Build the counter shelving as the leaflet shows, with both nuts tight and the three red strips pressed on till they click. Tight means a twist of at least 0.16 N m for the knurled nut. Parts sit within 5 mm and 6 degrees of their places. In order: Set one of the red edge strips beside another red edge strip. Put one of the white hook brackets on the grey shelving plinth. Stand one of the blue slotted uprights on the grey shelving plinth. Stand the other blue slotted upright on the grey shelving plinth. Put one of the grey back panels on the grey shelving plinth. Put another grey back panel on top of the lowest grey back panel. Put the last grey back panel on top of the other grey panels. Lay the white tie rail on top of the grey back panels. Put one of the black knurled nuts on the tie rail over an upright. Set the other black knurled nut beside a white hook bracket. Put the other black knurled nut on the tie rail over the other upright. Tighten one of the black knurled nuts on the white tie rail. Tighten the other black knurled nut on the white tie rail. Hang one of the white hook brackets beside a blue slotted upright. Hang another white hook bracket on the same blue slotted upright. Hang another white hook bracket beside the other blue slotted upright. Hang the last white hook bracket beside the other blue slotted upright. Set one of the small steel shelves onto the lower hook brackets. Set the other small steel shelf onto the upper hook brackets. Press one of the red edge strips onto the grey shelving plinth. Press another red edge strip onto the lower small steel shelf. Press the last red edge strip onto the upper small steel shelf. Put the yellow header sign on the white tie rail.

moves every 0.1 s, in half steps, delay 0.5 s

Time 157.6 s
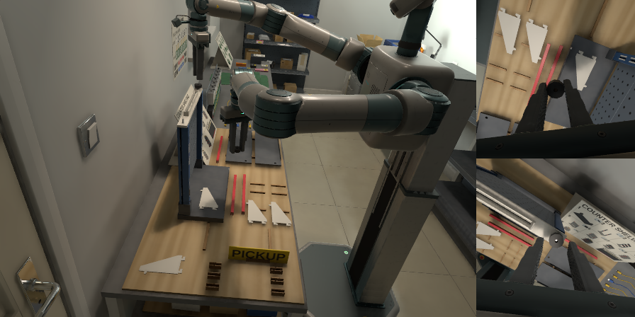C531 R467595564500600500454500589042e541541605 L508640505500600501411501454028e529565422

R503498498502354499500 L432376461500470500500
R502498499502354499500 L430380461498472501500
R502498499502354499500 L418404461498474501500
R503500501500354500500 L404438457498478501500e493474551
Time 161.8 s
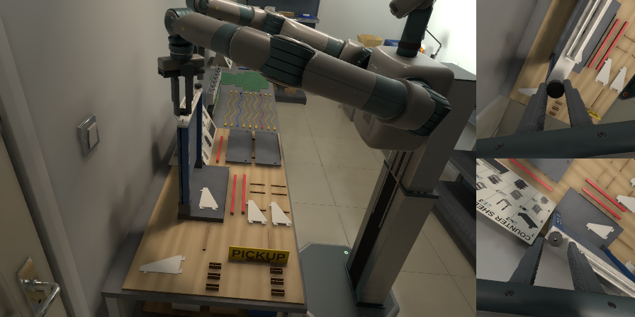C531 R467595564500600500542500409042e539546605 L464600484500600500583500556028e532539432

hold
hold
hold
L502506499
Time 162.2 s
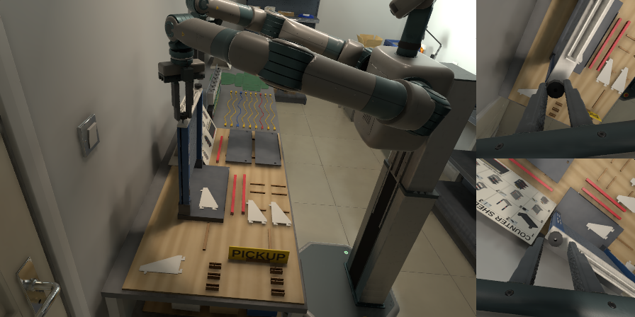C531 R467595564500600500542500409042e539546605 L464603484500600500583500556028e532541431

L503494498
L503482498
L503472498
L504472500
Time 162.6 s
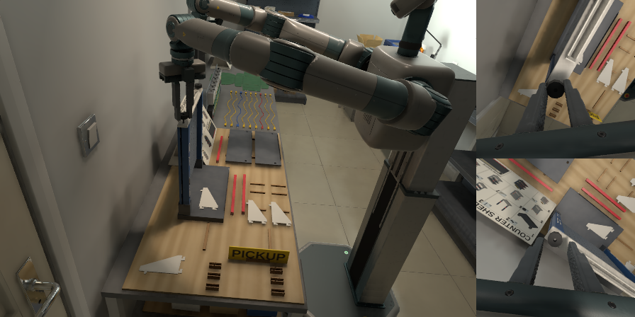C531 R467595564500600500542500409042e539546605 L464603484499600500583500556028e531541431

hold
hold
L503496501
hold
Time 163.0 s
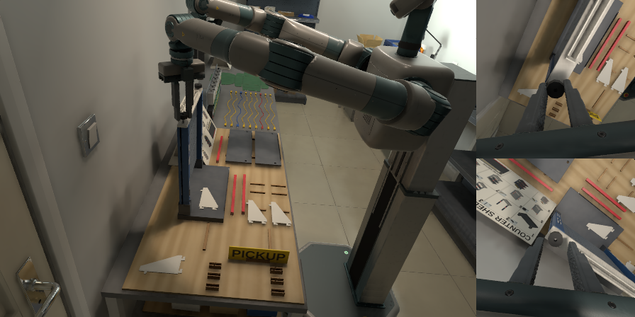C531 R467595564500600500542500409042e539547605 L464603484500600500583500556028e531541431

hold
L503510501
L503522501
L503528501e494514506
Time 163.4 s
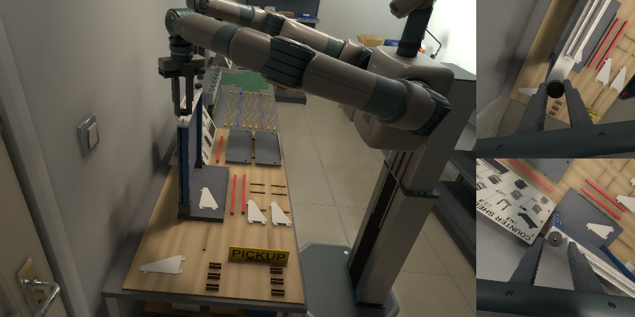C531 R467595564500600500542500409042e539546605 L464599484500600500583500556028e532540431

L502526499
L502516499
hold
hold
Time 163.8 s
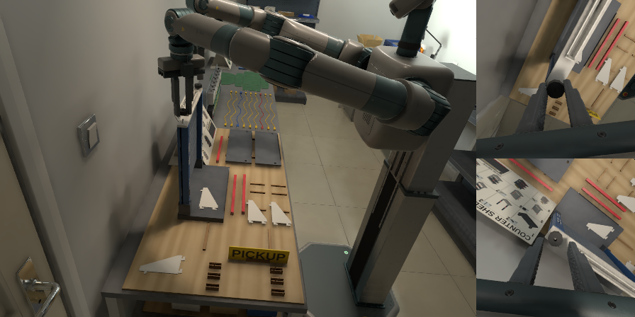C531 R467595564500600500542500409042e539546605 L464600484500600500583500556028e532540431

hold
hold
L503502498
L503494498
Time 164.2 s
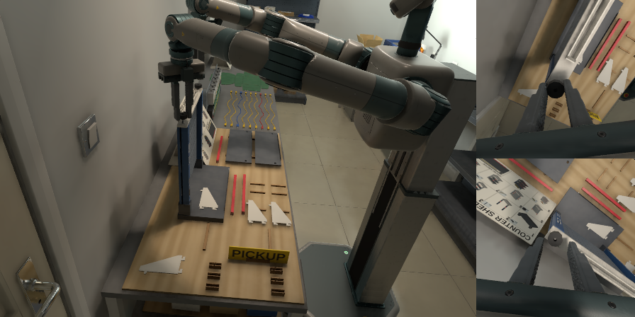C531 R467595564500600500542500409042e539546605 L464603484500600500583500556028e532541431

L504492500
hold
hold
hold
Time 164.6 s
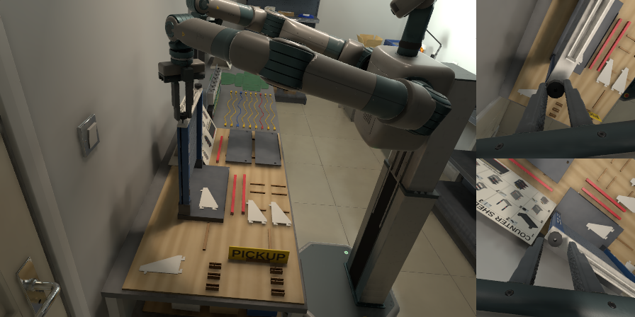C531 R467595564500600500542500409042e539546605 L464603484500600500583500556028e531541431

hold
L502498499
hold
hold
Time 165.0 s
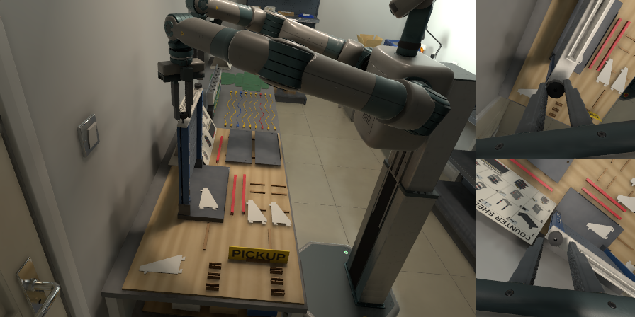C531 R467595564500600500542500409042e539546605 L464602484500600500583500556028e532540431

L502502499
L499506498
L499510498
L502512499
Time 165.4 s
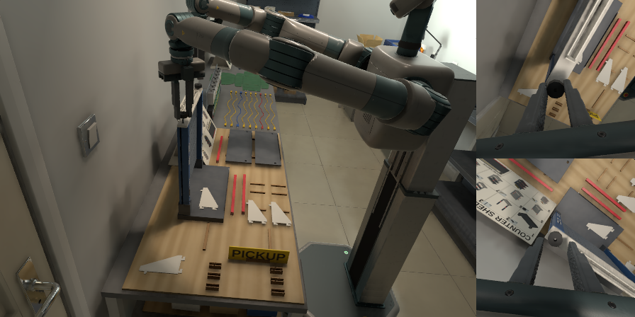C531 R467595564500600500542500409042e539546605 L464602484500600500583500556028e532540431

hold
hold
L502510499
hold
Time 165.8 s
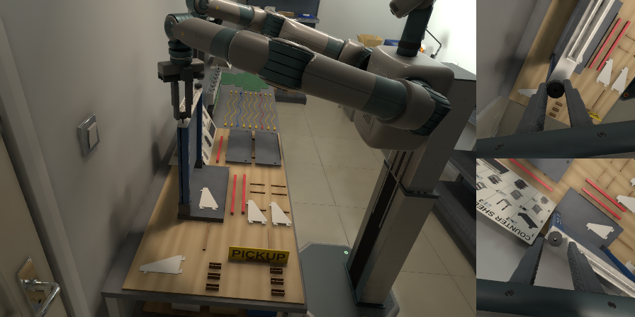C531 R467595564500600500542500409042e539546605 L464603484500600500583500556028e531540431

hold
hold
L502502499
L502494499
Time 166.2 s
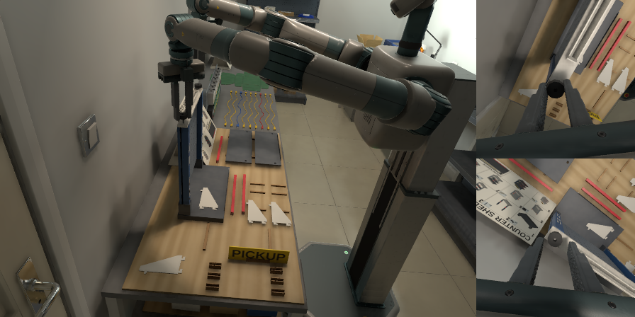C531 R467595564500600500542500409042e539546605 L464603484500600500583500556028e531541431

L502492499
hold
hold
hold
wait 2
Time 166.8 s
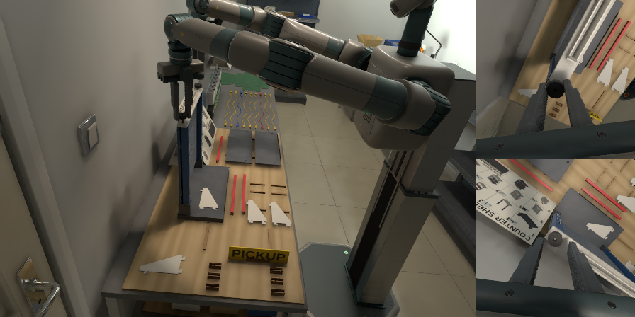C531 R467595564500600500542500409042e539546605 L463603484500600500583500556028e531541432

L507502500
L510506501
L510510501
L507512500
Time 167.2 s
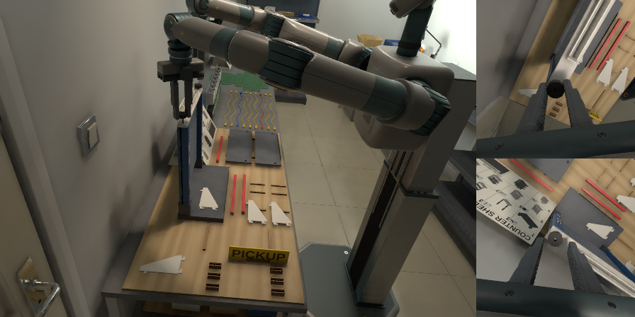C531 R467595564500600500542500409042e539546605 L463602484500600500583500556028e531541432

hold
hold
hold
hold
L503502501
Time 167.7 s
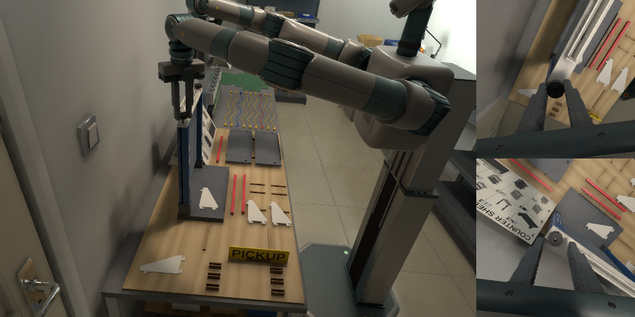C531 R467595564500600500542500409042e539546605 L464603484500600500583500556028e532541431

L504494500
L504492500
hold
hold
hold
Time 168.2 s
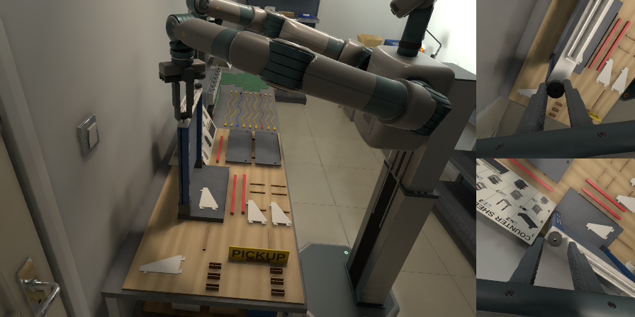C531 R467595564500600500542500409042e539546605 L464603484500600500583500556028e531541431

hold
hold
L501502497
L500506496
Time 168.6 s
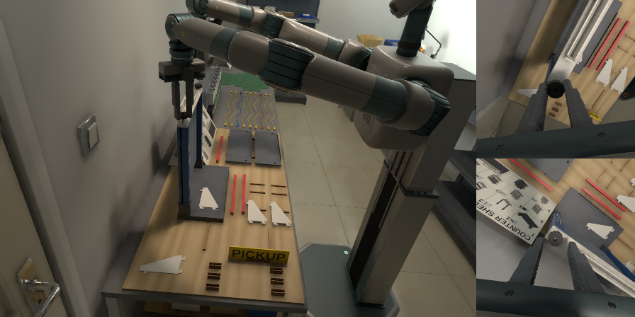C531 R467595564500600500542500409042e539546605 L464602484500600500583500556028e532541431

L500510496
R504498500 L501512497
hold
hold
hold
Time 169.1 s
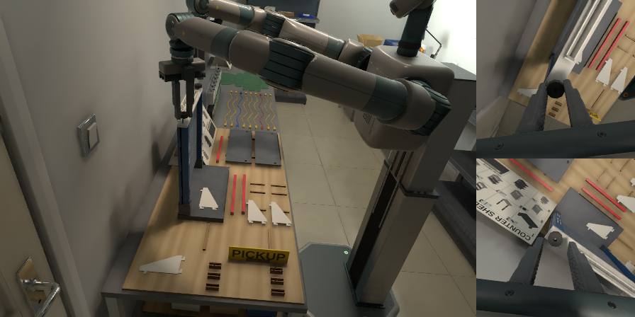C531 R467595564500600500542500409042e539546605 L464602484500600500583500556028e532541431

hold
L503502501
L502504499
hold
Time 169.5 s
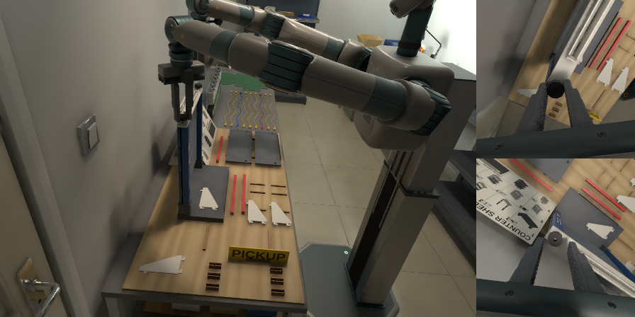C531 R467595564500600500542500409042e539546605 L464604484500600500583500556028e531542430

L502502499
hold
hold
L504498500
hold
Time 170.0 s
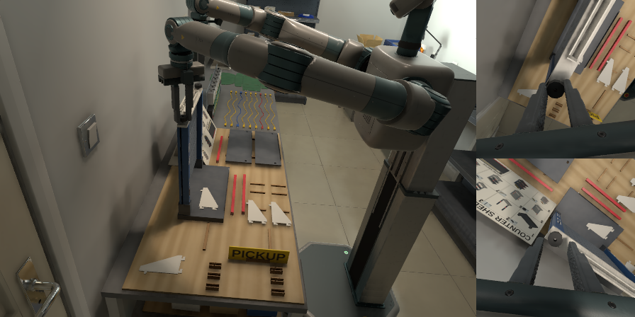C531 R467595564500600500542500409042e539546606 L464605484500600500583500556028e531542430

hold
R504526500
R504550500
R504564502
R504554502
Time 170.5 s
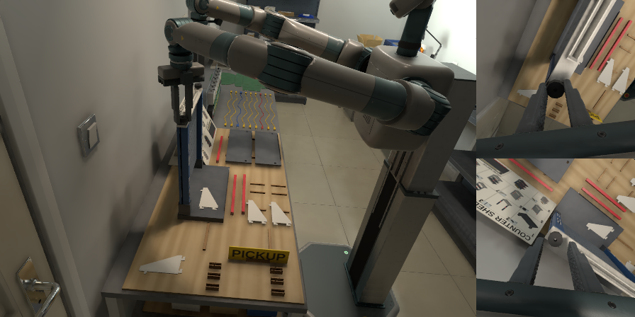C531 R467595564500600500542500409042e539546606 L464605484500600500583500556028e531542430

R503534501
hold
hold
hold
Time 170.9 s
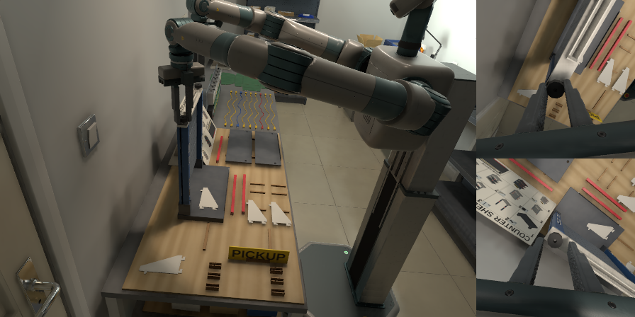C531 R467598564500600500542500409042e539548606 L464605484500600500583500556028e531542430

hold
R504498500500500500460
R504498500500500500460
R504498500500500500460
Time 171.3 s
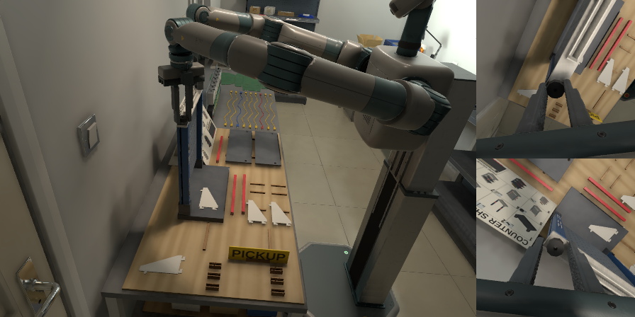C531 R467605564500600500542500409042e539552608 L464605484500600500583500556028e531542430

hold
hold
R502498499500500500472
hold
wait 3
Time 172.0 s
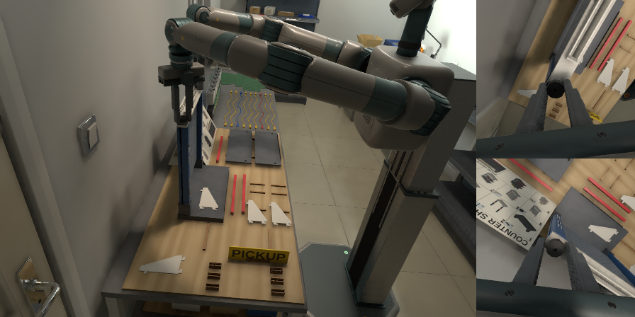C531 R467605564500600500542500409028e539552608 L464605484500600500583500556028e531542430

L503500501
R503500501500508500500 L503502501500508500500
R503502501500546500500 L503502501500546500500e496506512
R503502501501592502500 L502502499500590500500
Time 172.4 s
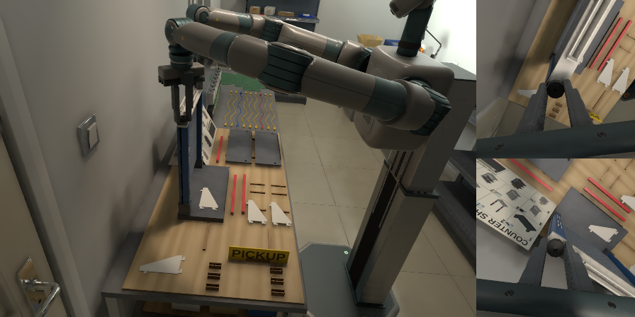C531 R467605564500600500542500409028e539552608 L464605484500600500583500556028e531542430

R503502501501628502500 L502502499500626500500
R503502501498644501500 L502502499500644500500
R503502501500648500500 L502502499500648500500e496518505
R503502501500650500500e500490493 L503502498500650500500
R503502501501650502500 L504502500500650500500
R503502501501650502500 L504502500500650500500
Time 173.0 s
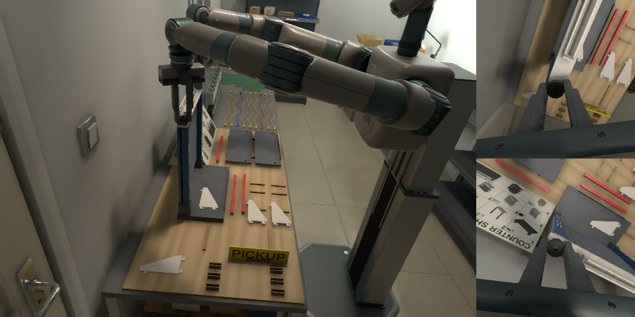C531 R467605564500600500523500403027e539552608 L464605484500600500592500538028e531542430

R503502501501650502500 L503502501500650500500e495518508
R503502501500650500500 L502502499500650500500
R503502501500650500500 L502502499500652500500
R503502501500650500500 L502502499500652500500e496512509
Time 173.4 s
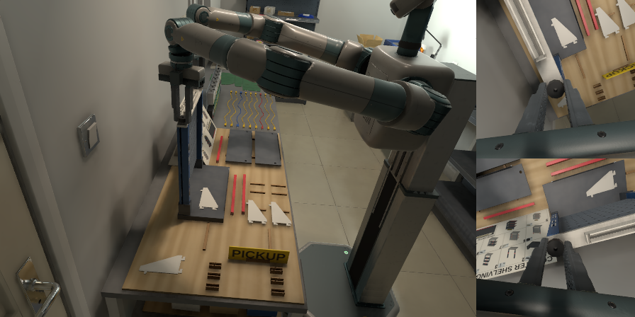C531 R467605564500600500446500416027e539551608 L464605484500600500592500460028e531545430

R503502501500650500500 L503502498500650500500
R503502501500650500500 L504502500500650500500
R503502501500650500500 L504502500500650500500
R503502501500650500500 L504502500500650500500e495514508
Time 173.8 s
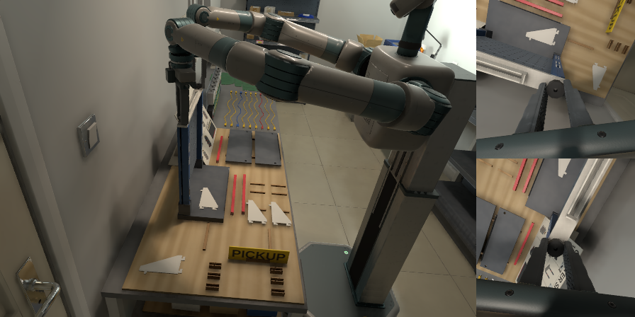C531 R467606564500600500401500484027e540549608 L464605484500600500532500405028e530547430

R503502501500650500500 L502502499500650500500
R503502501500650500500 L502502499500650500500
R503502501500650500500 L502502499500652500500e498510508
R503502501500650500500 L504502500500652500500
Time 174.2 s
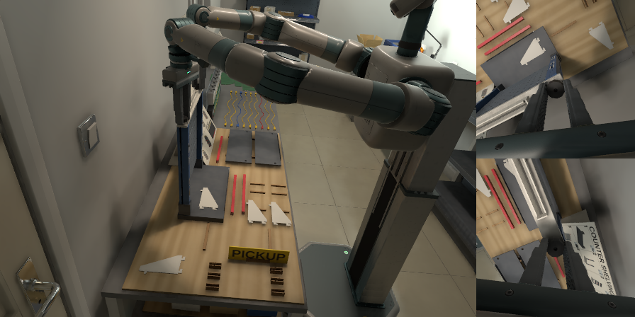C531 R467606564500600500422500563027e540548608 L464606484500600500451500413028e530548430

R504502500500650500500 L504502500500652500500
R504502500500650500500 L504502500500650500500
R504502500500650500500 L503502498500650500500e497510507
R503502501500650500500 L502502499500650500500
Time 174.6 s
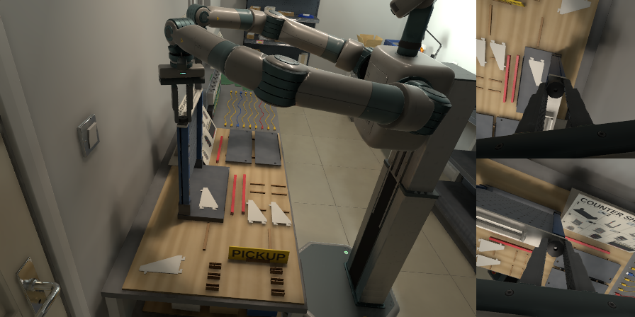C531 R467606564500600500494500600027e540547608 L464606484500600500402500478028e529550430

R502502499500650500500 L502502499500650500500
R502502499500650500500e498488485 L502502499500650500500e498508508
R502502499500650500500 L503502501500650500500
R504502500500642500500 L504502500500642500500
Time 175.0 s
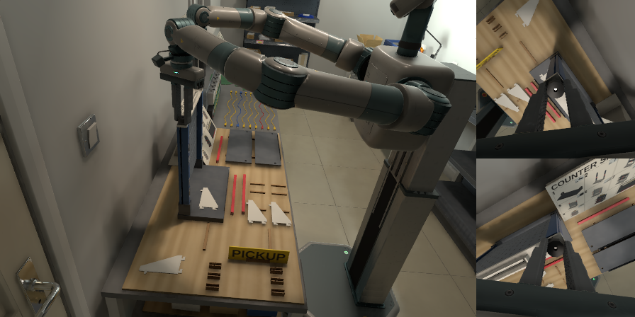C531 R467606564500600500570500571027e541546608 L464606484500600500419500558028e529551430

R504500500500604500500 L504500500500604500500
R503498501500550500514 L502498499500552500514
R502498499500476500511 L502498499500478500510e500500507
R502496499500416500500 L502498499500416500500
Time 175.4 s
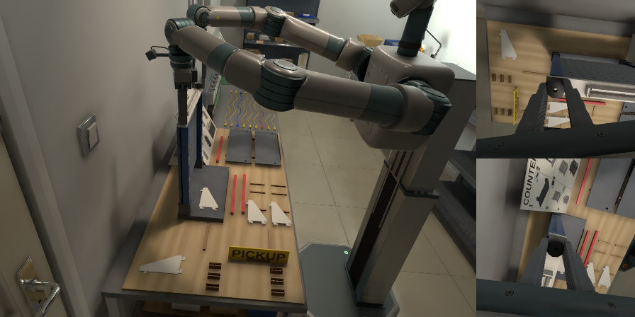C531 R467606564500600500600500496027e541544608 L464606484500600500489500599028e529552430

R504496500500376500500 L504498500500376500500
R504496500500358500500 L504498500500360500500e500494507
R503498501500354500500 L504498500500354500500
R503498498500352500500 L504496500500354500500
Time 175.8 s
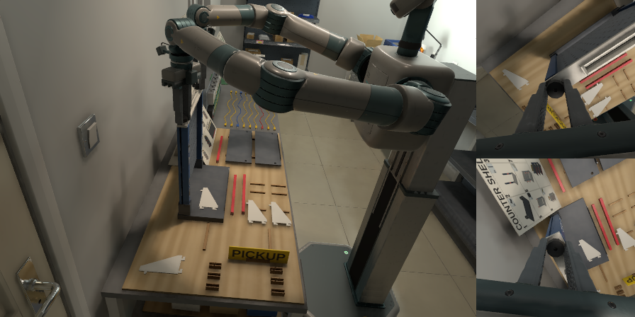C531 R467606564500600500578500437041e541541607 L464606484500600500550500587028e529553430

R504500500500352500500 L504498500500352500500e500496507
R504498500500352500500 L502498499500352500500
R503498501500354500500 L502498499500352500500
R503498501500354500500 L503498501500354500500e497494514
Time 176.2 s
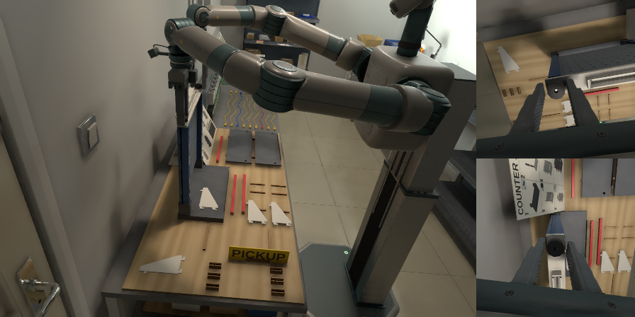C531 R467605564500600500599500487038e541543608 L464606484500600500497500600038e529553430

R503500501500354500500 L504498500500354500500
R503500501500352500500 L504498500500354500500
R503498501500352500500 L504498500500352500500e497496511
R503498501500352500500 L503498501500352500500
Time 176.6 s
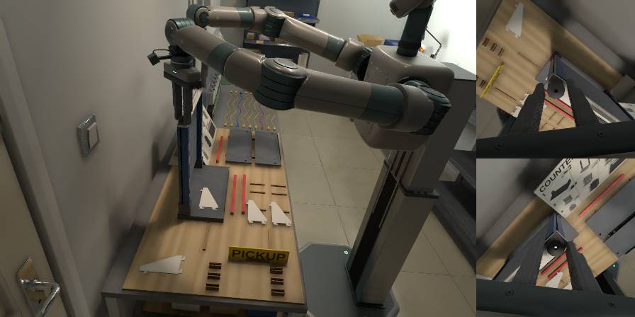C531 R467606564500600500576500564038e541545608 L464606484500600500425500566038e529551429

R503496498500352500500 L503498501500352500500
R504498500500352500500 L503498501500354500500e498494513
R503498501500352500500 L504498500502354499500
R503498501500354500500 L503498498502354499500
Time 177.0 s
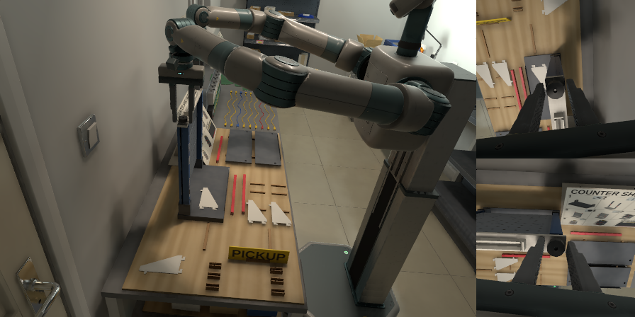C531 R467606564500600500505500600038e540547608 L464606484500600500401500490038e530550429

R503498498500354500500 L503498498500354500500e498494513
R503498498500352500500 L502498499500352500500
R503498498500352500500 L503498501500352500500e499488514
R503498501500352500500 L503498501500352500500
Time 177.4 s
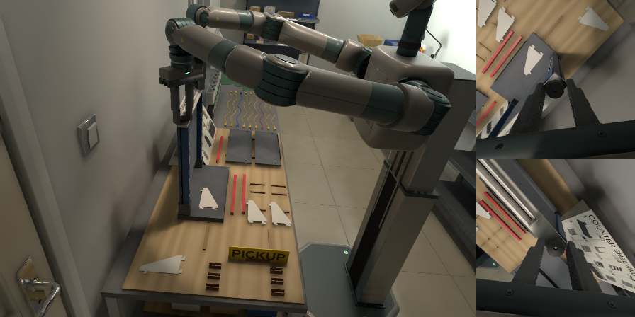C531 R467606564500600500437500578038e540549608 L464606484500600500432500426038e530549429

R503498501500352500500 L504498500500354500500
R503498501502352499500 L504498500500354500500e501496509
R503498501502352499500 L504498500500354500500
R504498500502354499500 L502498499500354500500e499490514
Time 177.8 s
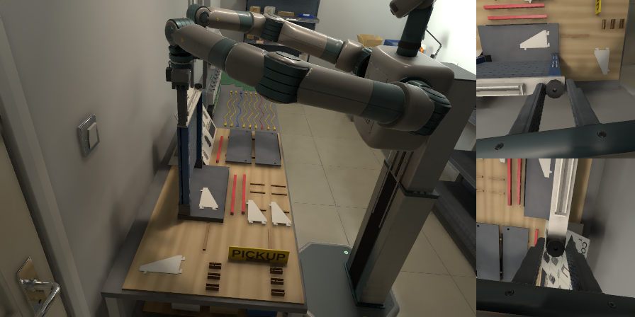C531 R467606564500600500400500507038e540550609 L464606484500600500508500400038e530547430

R504498500500354500500 L503498501500354500500
R504498500500360500500 L503498501501360502500
R503498501500398500500 L504498500501398502500
R502498499500442500500
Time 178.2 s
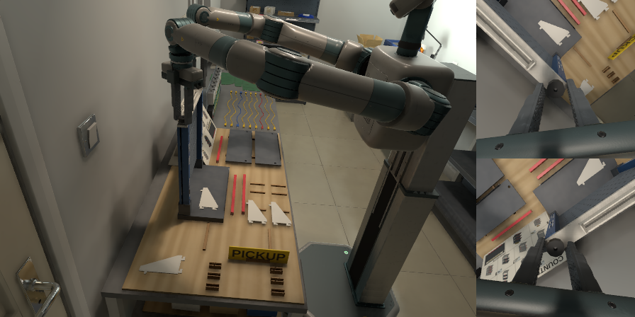C531 R467605564500600500435500424038e539551609 L464606484500600500585500447038e530545430

L503498498500478500500
hold
hold
hold
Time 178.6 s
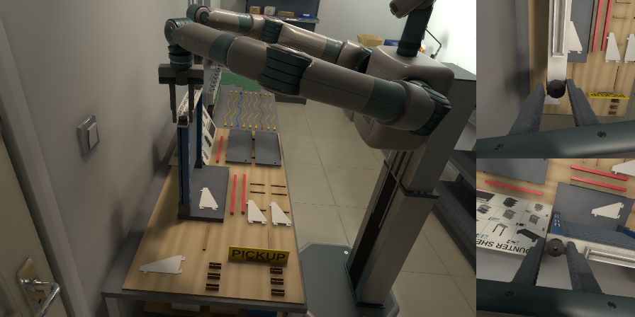C531 R467606564500600500511500401038e539552609 L464606484500600500597500525038e531543431

R504498500500500500462 L503498501500500500462
R504498500
hold
hold
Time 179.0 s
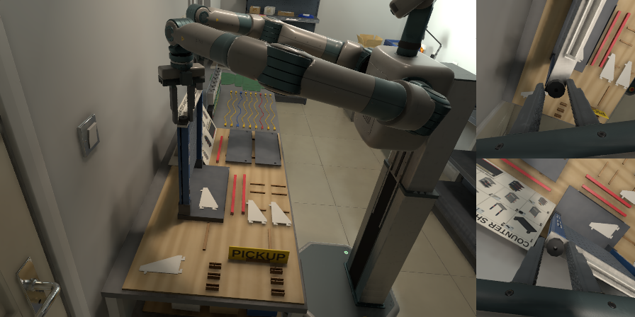C531 R467606564500600500536500407038e539553608 L464606484500600500588500548038e531543430

hold
hold
R503498501500526500500 L504498500500526500500e498502508
R503498501500570500500 L504498500500570500500
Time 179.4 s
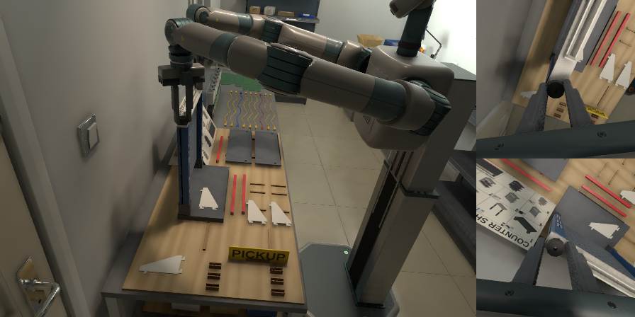C531 R467606564500600500536500407038e539553608 L464606484500600500587500549028e531543430

R503498501501612502500e500490493 L504498500500612500500
R504498500501638502500 L502498499500638500500
R504498500501646502500 L502498499500646500500e495516508
R504498500500648500500 L502498499500648500500
